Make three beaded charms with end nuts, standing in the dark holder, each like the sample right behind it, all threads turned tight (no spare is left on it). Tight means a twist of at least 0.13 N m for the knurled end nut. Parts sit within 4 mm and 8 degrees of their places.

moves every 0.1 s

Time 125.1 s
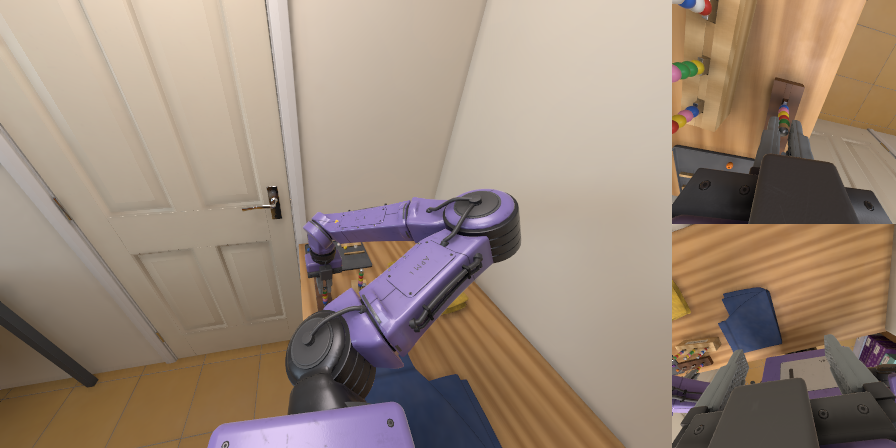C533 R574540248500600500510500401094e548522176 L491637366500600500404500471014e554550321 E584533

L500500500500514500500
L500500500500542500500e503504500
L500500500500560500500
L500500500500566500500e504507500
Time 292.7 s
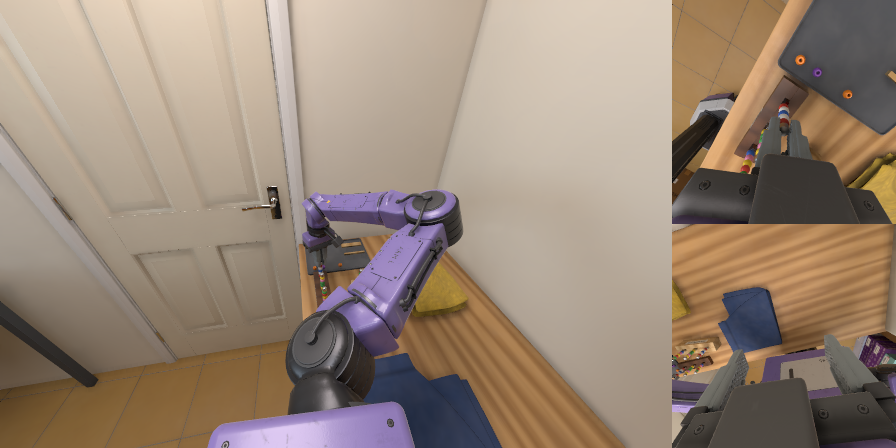C533 R574540248500600500510500401094e548522176 L486637394500600500589500545012e545558340 E584533

L500500500500569500500e504507500
L500500500500569500500
L500500500500569500500e503507500
L500500499500568500500e503508500
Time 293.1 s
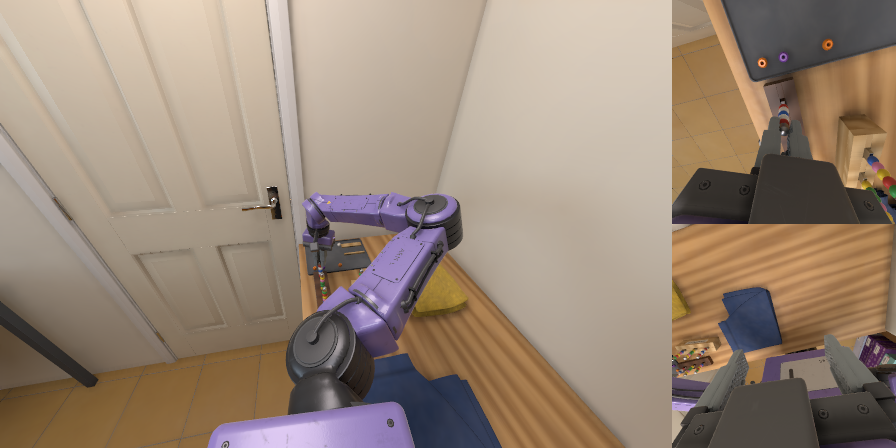C533 R574540248500600500510500401094e548522176 L486637394500600500594500465013e546560340 E584533

L500500499500568500500
L500500500500568500500e504509500
L500500500500568500500
L500500500500568500500e504510500
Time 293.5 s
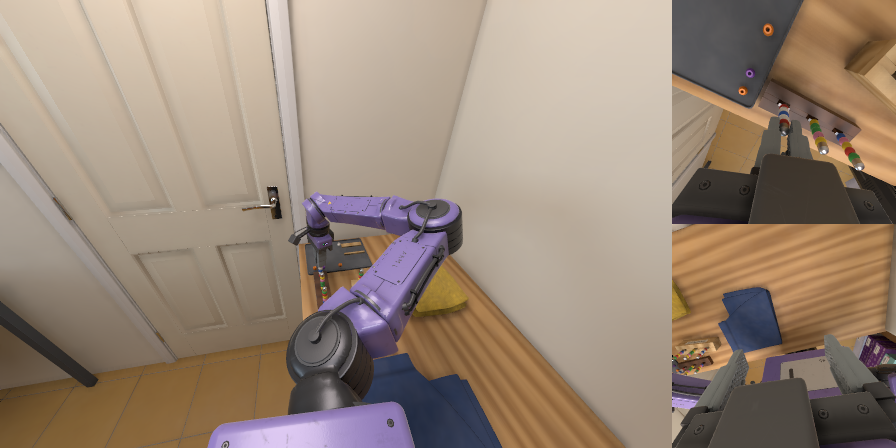C533 R574540248500600500510500401094e548522176 L486637394500600500538500407013e547563340 E584533

L500500500501568500500
L500500499500568500500e504511500
L500500500500569500500
L500500500500565500500e503511501
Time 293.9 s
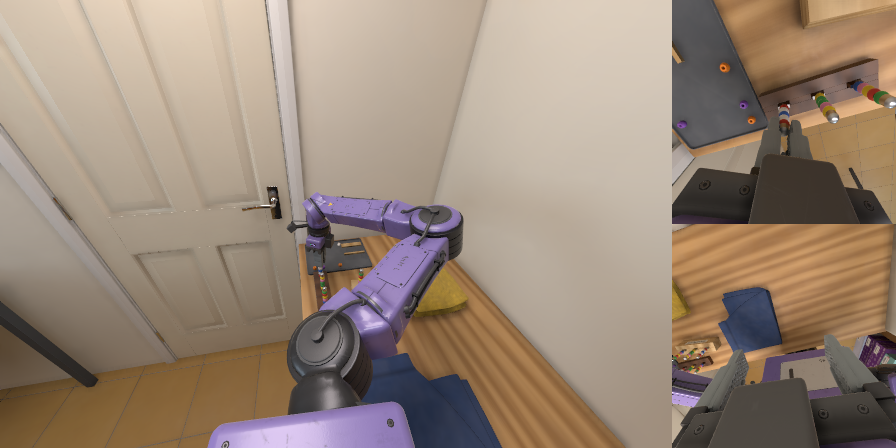C533 R574540248500600500510500401094e548522176 L486637394499600500458500409013e548566340 E584533

L500500500500545500500
L500500500500523500500
hold
hold
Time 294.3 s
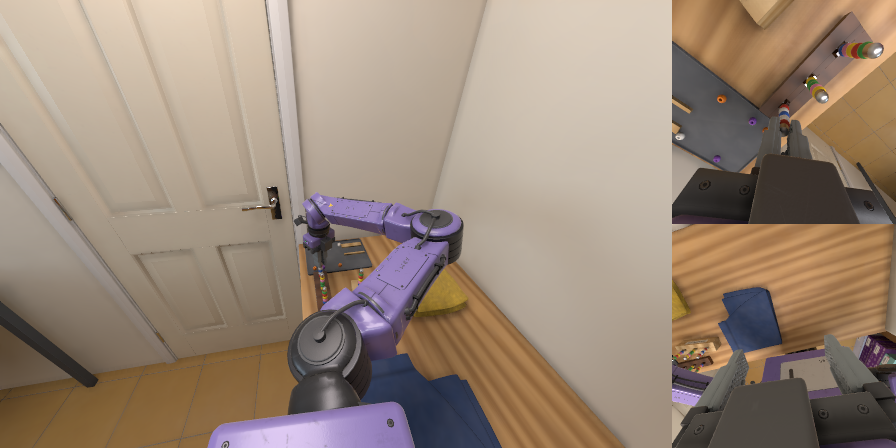C533 R574541248500600500510500401094e548522176 L486637394500600500426500433012e549568340 E584533

hold
L500500500500500500510
hold
hold
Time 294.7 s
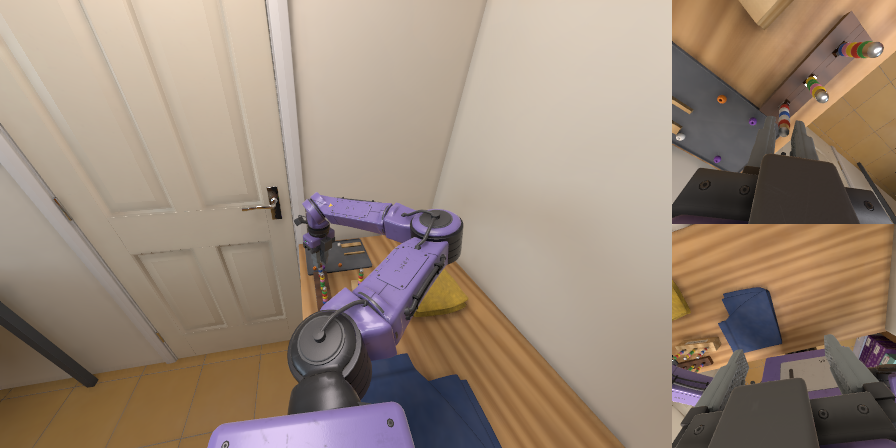C533 R574540248500600500510500401094e549522176 L486637394500600500426500433022e549568340 E584533

hold
L499498499
L499492499
L500484500
L503472503500495500500
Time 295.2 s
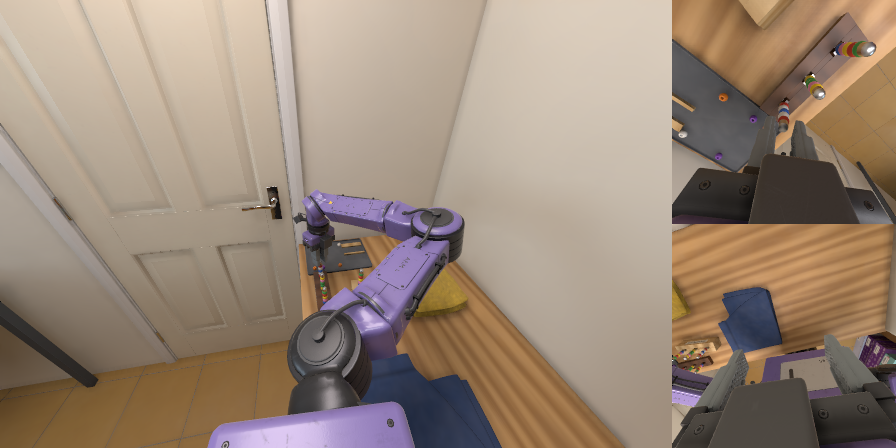C533 R574541248500600500510500401094e549522176 L486634394500600500426500433022e549567340 E584533

L506463506500490500500e499484495
L510463509500484500500e498483495
L512468512500480500540e497484496
L513474514500477500540e497486497
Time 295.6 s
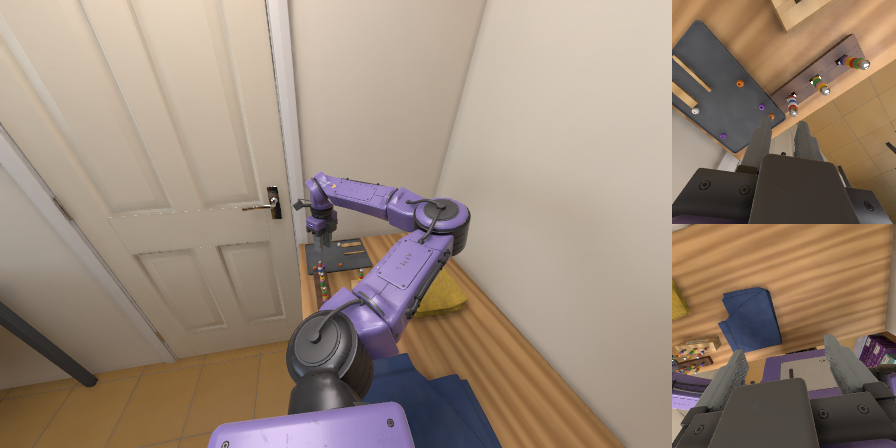C533 R574540248500600500510500401094e548522176 L489622398499600500440500420046e548561338 E584533

L513476514500476500540e496487498
L512479513500478499534e496488498
L511481511500481499500
L508486508500486500500
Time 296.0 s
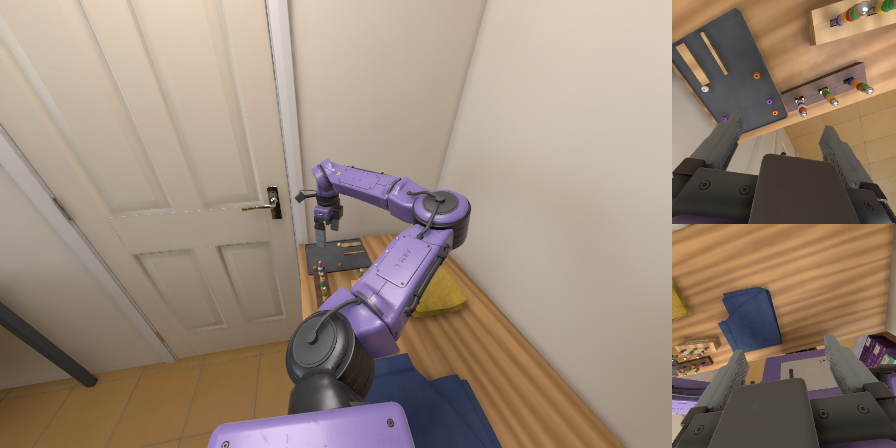C533 R574540248500600500510500401094e548522176 L493614402500600500463500407094e547557337 E584533

L505490505500491500500
L503495503
hold
hold
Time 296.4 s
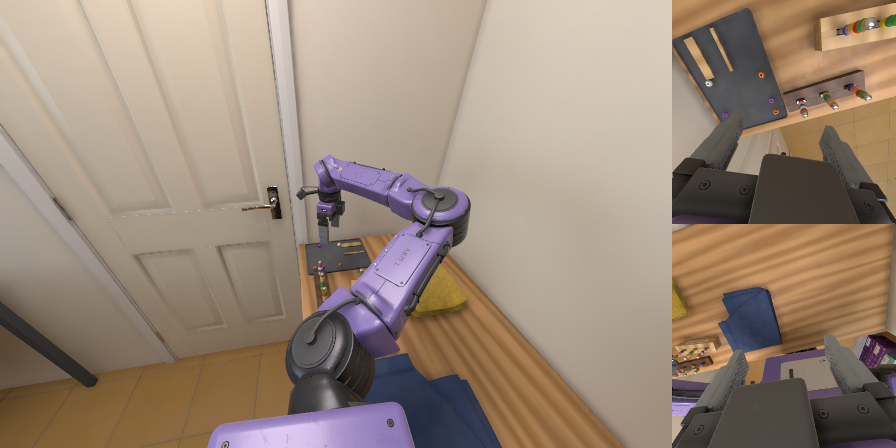C533 R574540248500600500510500401094e548522176 L494613403500600500468500405094e546555337 E584533

hold
hold
hold
hold
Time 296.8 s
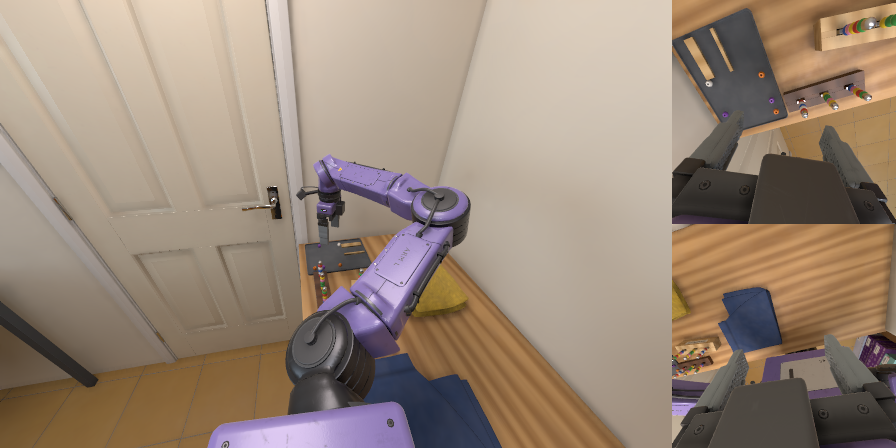C533 R574540248500600500510500401094e548522176 L494613403500600500468500405094e546555337 E584533

hold
hold
hold
hold
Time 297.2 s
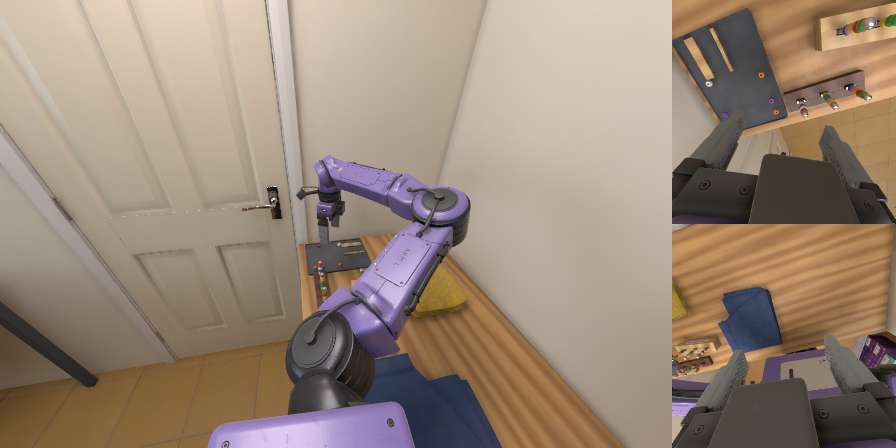C533 R574540248500600500510500401094e548522176 L494613403500600500468500405094e546555337 E584533

done
